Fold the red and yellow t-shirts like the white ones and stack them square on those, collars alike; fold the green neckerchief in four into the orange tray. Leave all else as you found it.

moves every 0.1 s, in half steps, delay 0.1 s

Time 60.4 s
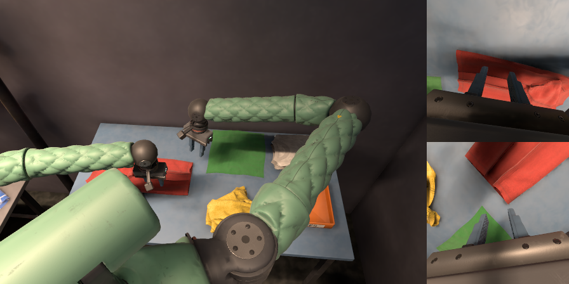C551 R480748442490599487418499557039e601662410 L442748406500600508400500509039e321678367

B500499501
hold
hold
hold
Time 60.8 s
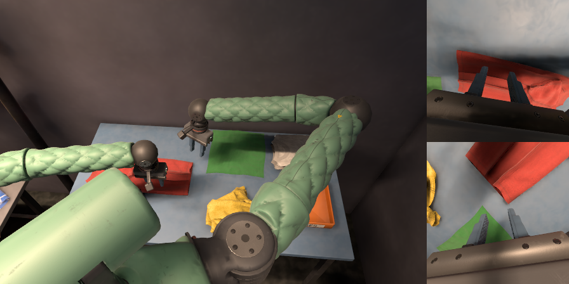C551 R480748442490599487418499557039e602662410 L442748406500600508400500509039e321679367

R499498498
hold
hold
R499500498500498500500 L502500499
R489512495502486499500 L524512504
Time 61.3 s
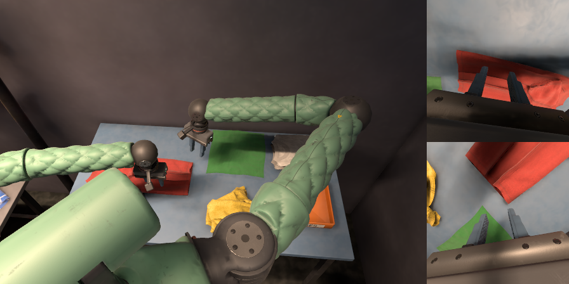C551 R480748442490599487418499557039e602662410 L442748406500600508400500509039e321679367

R479526495504472499503 L546528507
R475536494504466499500 L557536512
R475536494502466499500 L557536512
R473534493502466499500 L557534510
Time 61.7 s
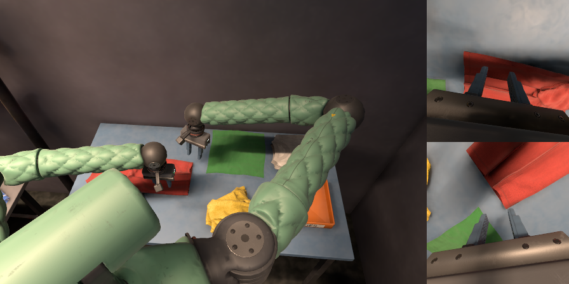C551 R477754442492599487410499543042e597664414 L450754408500600508400500509039e329683372

R473534491502466499500 L555532510502502499503e557526526
R475534492503466497500 L555534510e556526524
R477532494502470499500 L551532509e554526522
R484524496502482500500 L532524504
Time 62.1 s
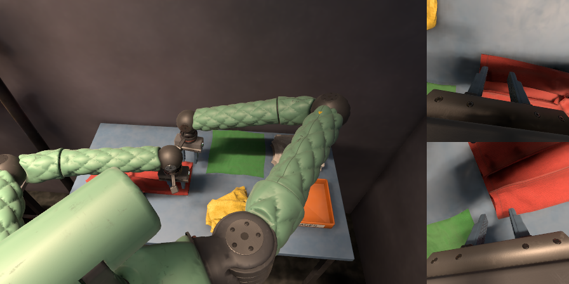C551 R471762441498599487402500518042e589667420 L462762411501600509400500510042e341688378

R495516497502494500500 L510518500
R499516496e484508508 L500518498
R499520496e484510508 L499522498
R499524498e484512508 L499524498
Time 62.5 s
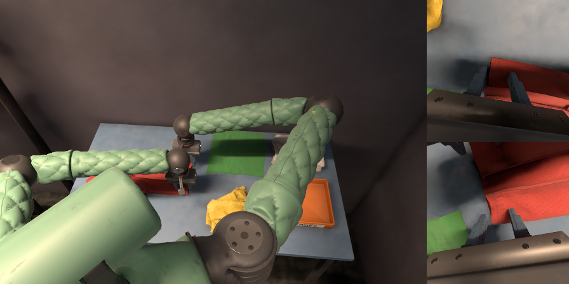C551 R470767441499599488400500510042e586669422 L467767411501600509400500510042e345692379

R500524500 L499522498
R500516500 L499516498
R500510498 L499512498
R501506496
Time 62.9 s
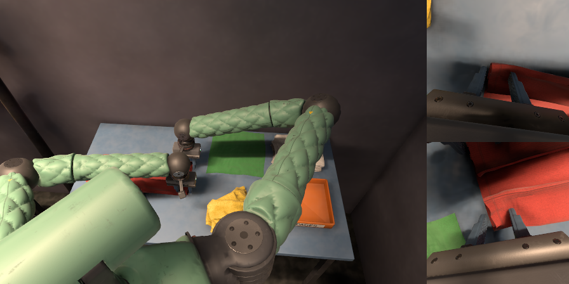C551 R469772441498599488400500510042e585670422 L467772412501600509400500510042e346694378

hold
hold
hold
R501506496499500498494 L500506498499500498494
hold
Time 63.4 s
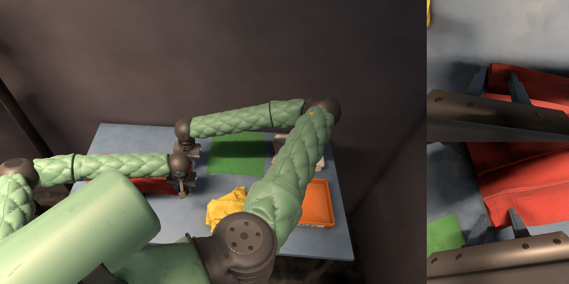C551 R469772441498599488400499510042e585671422 L467772412500600509400499510042e346694378

hold
R501506496499500498497
L501506496500500498497
hold
